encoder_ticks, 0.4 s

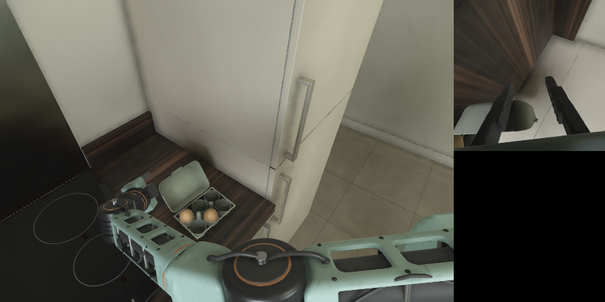R joints -4 96 -66 51 7 48 156, 672 -433 88, -14 -87 -47, 43 -48 77, 46. Torso joints 335. Camera 496 119 705, -7 -73 -68, -100 9 0
2001,3141,1296,2627,2133,2594,3824,46,335

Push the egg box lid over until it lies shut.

1880,3063,1303,2854,2134,2513,3794,46,335
